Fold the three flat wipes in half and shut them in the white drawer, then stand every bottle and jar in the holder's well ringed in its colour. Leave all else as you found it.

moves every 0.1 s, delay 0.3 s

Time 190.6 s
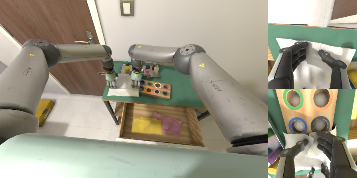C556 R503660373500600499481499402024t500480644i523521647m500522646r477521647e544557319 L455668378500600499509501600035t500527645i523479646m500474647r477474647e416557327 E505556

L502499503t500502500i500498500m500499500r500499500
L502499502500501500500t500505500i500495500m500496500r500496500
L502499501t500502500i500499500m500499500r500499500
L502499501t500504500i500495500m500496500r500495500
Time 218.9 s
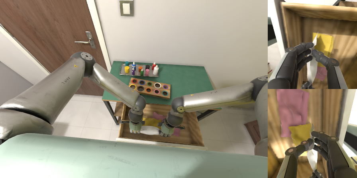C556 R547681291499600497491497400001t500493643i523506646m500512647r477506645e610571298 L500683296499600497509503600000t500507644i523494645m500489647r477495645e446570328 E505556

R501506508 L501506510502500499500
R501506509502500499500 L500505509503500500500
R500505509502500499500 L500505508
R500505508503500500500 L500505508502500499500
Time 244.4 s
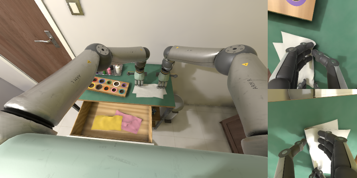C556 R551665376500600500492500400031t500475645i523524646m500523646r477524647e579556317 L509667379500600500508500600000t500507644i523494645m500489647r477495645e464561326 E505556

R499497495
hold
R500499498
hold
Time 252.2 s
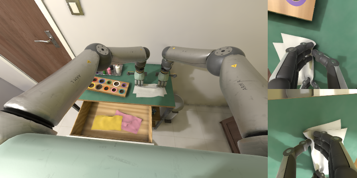C556 R552667377499600495492495400004t500489643i523512645m500511645r477512646e574558318 L509667379500600500508500600000t500507644i523494645m500489647r477495645e464560326 E505556

R499499500i500498500m500498500r500498500
R499499500t500502500
R500499500499500500500m500498500
R500499500t500503500i500498500m500498500r500498500
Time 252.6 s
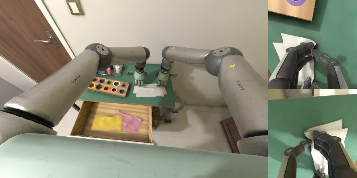C556 R552667378499600495492495400002t500491643i523510645m500510645r477510646e573559318 L509667379500600500508500600000t500507644i523494645m500489647r477495645e464560326 E505556

Rt500503499m500497500
Ri500498500
Rt500503498m500496499r500498499
Rt500504499i500498500
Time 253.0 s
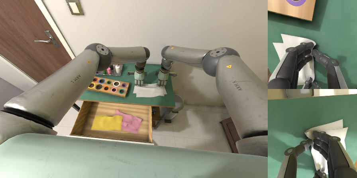C556 R552667379499600494492494400000t500491643i523509646m500510646r477508646e571559318 L509667379500600500508500600000t500507644i523494645m500489647r477495645e464560326 E505556

hold
Rr500499500
Rm500496499
Ri500498499m500495499r500499500
hold
Rt500504498
Rr500498500
R500499498e496507500
Re496508500
R500499498
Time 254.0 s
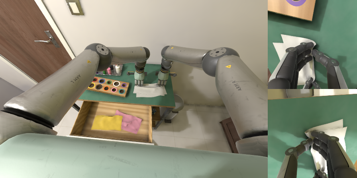C556 R552667379499600494492494400000t500492644i523506645m500509647r477506645e571559318 L509667379500600500508500600000t500507644i523494645m500489647r477495645e464560326 E505556

Rt500505498m500495498
hold
hold
hold
hold
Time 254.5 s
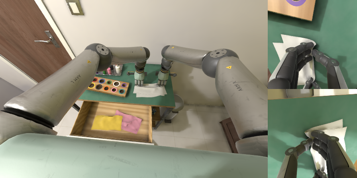C556 R552667379499600494492494400000t500492644i523505645m500509647r477505646e571561318 L509667379500600500508500600000t500507644i523494645m500489647r477495645e464560326 E505556

hold
R500498498
L499498498
R500497498
R499497498 L498498498
R499497498
R499497498 L499498498
R500496498
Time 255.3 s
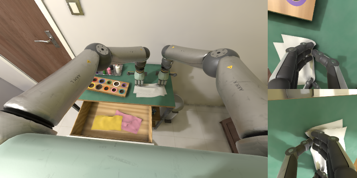C556 R552666379499600494492494400000t500492644i523505645m500509647r477505646e571560318 L509666379500600500508500600000t500507644i523494645m500489647r477495645e464560326 E505556

R500496497 L499498498
R499497497 L499498498
R499496497 L499497498
R499495497501501499500 L499496497
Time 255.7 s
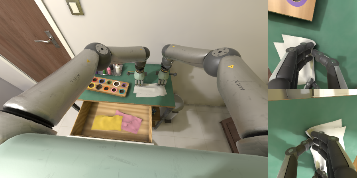C556 R552665378499600494492494400000t500492644i523505645m500509647r477505646e572559318 L509666379500600500508500600000t500507644i523494645m500489647r477495645e464560326 E505556

R500494496 L498495496
R499493494501500500500 L498494495
R499492494 L499493496
R500491493 L499492496
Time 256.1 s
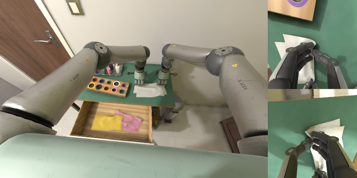C556 R552664378500600495491495400000t500492644i523505645m500509647r477505645e573558318 L509665378500600500508500600000t500507644i523494645m500489647r477495645e463559326 E505556

R499491493501500500500 L499491495
R500491493 L498491494
R499492493 L499492494
R499492493 L499492495
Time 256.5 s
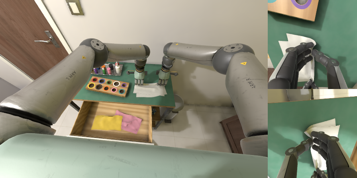C556 R552661376500600496492496400000t500492644i523505645m500509647r477505645e577555317 L508662377500600500508500600000t500507644i523494645m500489647r477495645e461557327 E505556

R499493494501500500500 L499492496
R499493494 L498493496
R500494495 L499495496
R500496496 L499496497
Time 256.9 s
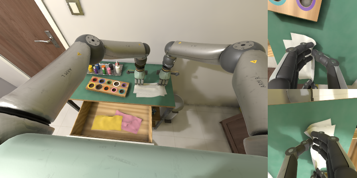C556 R552658374500600497492497400000t500492644i523505645m500509647r477505645e581553316 L508659376500600501508499600000t500507644i523494645m500489647r477495645e458554328 E505556

R499498497 L499497497
hold
hold
hold
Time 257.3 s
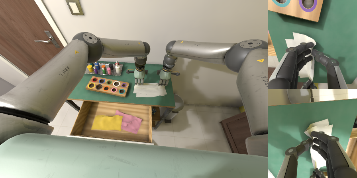C556 R552656372500600498492498400000t500492644i523505645m500509647r477505645e584551315 L508657374500600500508500600000t500507644i523495645m500489647r477495645e457552329 E505556

R499495496 L499496497
R499492493501500500500 L499492494
R499489491 L498488492
R499487490 L498487491
R499486489 L498487490
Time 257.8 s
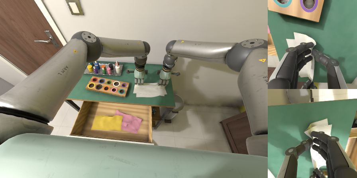C556 R551655371500600498492498400000t500492644i523505645m500509647r477505645e586550315 L508656373500600500508500600000t500507644i523495645m500489647r477495645e456551329 E505556

R499486488 L498486490
R498485488501500500500 L499485489
R498484488 L499485488
R499484487 L498484488
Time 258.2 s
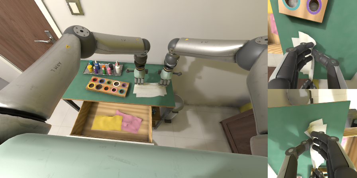C556 R551650367500600499492499400000t500492644i523505645m500509647r477505645e589547313 L508651371500600500508500600000t500507644i523495645m500489647r477495645e453548330 E505556

R499485487 L498485488
R498484488 L498484489
R498483488 L498483488
R498481488 L498482487499500500500
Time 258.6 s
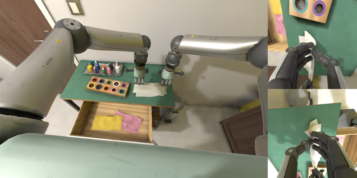C556 R551643363500600500492500400000t500492644i523505645m500509647r477505645e594543311 L507645366500600501508499600000t500507644i523495645m500489647r477495645e448543330 E505556

R498481487e504488496 L498481487
R498482486e502483496 L498482486
R498484486e500481496 L498483486
R498487485 L498487485
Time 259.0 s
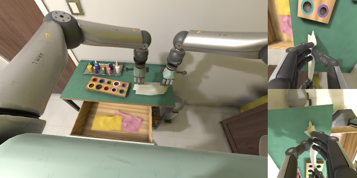C556 R550635357500600500492500400000t500492644i523505645m500509647r477505645e599537308 L507637361500600500508500600000t500507644i523495645m500489647r477495645e444537330 E505556

R498491484 L498492483
R498495482 L498495482
R498497479 L498497480e495495499
R498498476 L498498476e496491498
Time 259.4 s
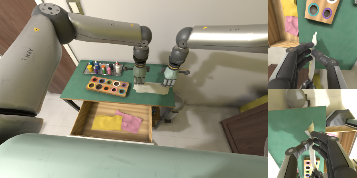C556 R550630351500600500492500400000t500492644i523505645m500509647r477505645e601531305 L506631355500600500508500600000t500507644i523495645m500489647r477495645e440534329 E505556

R497499474 L497499473e496490498
R497499471 L496499471e494494499
R496498471 L496499470e496496499
R496498471 L497499471e495500500
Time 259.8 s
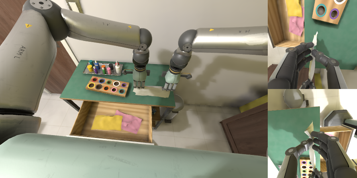C556 R549629342500600500492500400000t500492644i523505645m500509647r477505645e604531303 L506630346500600500508500600000t500507644i523495645m500489647r477495645e438531329 E505556

R497499472499500500500 L497499472e496501500
R497499475 L497499474
R497499477 L497499477
R498499481 L497499481
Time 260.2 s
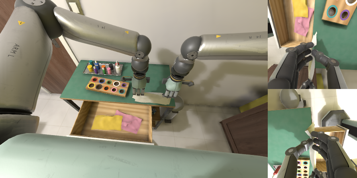C556 R548629329500600500492500400000t500492644i523505645m500509647r477505645e609531300 L504630333500600500508500600000t500507644i523495645m500489647r477495645e436529329 E505556

R498499485 L498499486
L499499492
R499499497
L499500499
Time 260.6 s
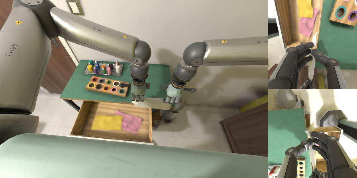C556 R547629322500600500492500400000t500492644i523505645m500509647r477505645e611531299 L504630326500600500508500600000t500507644i523495645m500489647r477495645e435529329 E505556

hold
hold
hold
hold
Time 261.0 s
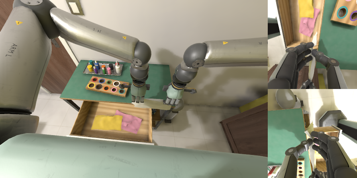C556 R547629320500600500492500400000t500492644i523505645m500509647r477505645e611531298 L504630324500600500508500600000t500507644i523495645m500489647r477495645e435529328 E505556

hold
L500500500
hold
hold
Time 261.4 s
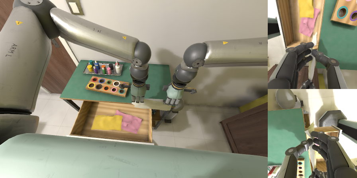C556 R547629321500600500492500400000t500492644i523505645m500509647r477505645e611531298 L504630324500600500508500600000t500507644i523495645m500489647r477495645e435529329 E505556

L499499498
hold
B500503500
B500512500
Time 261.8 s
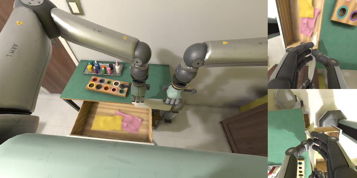C556 R547629321500600500492500400000t500492644i523505645m500509647r477505645e611531298 L504630325500600500508500600000t500507644i523495645m500489647r477495645e435530329 E505556

B499523500
B498535500
B498545501
B498553501
